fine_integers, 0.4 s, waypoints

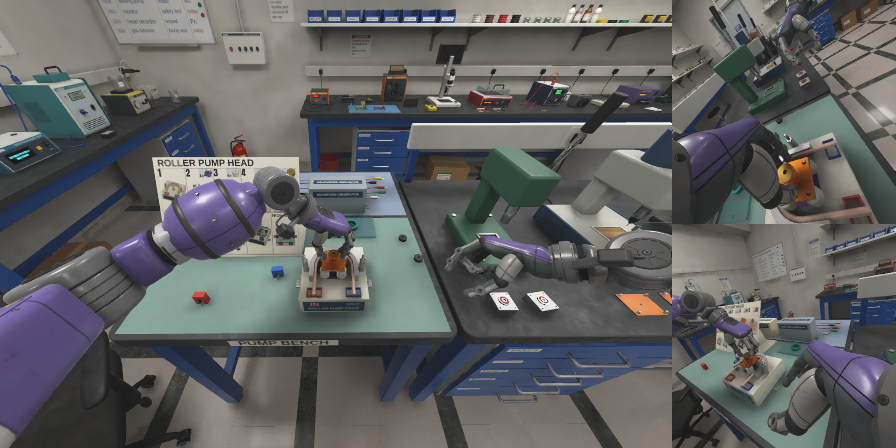R 386 -237 185, -19 68 -71, 96 27 0, 26, tips 15 18 124, 15 75 125, 6 44 74, -10 40 66. L 498 8 131, 0 1 -100, -29 96 1, 31, tips 15 -24 124, 24 -70 125, 6 -70 125, -10 -40 63. Base. Head 0 41. Camera 134 0 546, 75 0 -66, 0 -100 0
38646,-23686,18458,-14793,-19466,-6174,2592,1523,1831,12431,1469,7484,12495,610,4362,7364,-973,4009,6595,49782,775,13080,-4562,31069,217,3116,1517,-2396,12405,2439,-7022,12541,616,-7002,12507,-966,-3981,6299,0,0,0,12,7216

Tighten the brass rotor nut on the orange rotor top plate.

38647,-23667,18459,-14798,-19471,-6164,2595,1512,1825,12431,1460,7448,12491,593,4377,7375,-966,4013,6554,49765,642,13077,-17493,26108,31,2844,1522,-2678,12401,2364,-6732,12538,616,-6755,12511,-967,-3980,6629,20,-11,0,5,7215
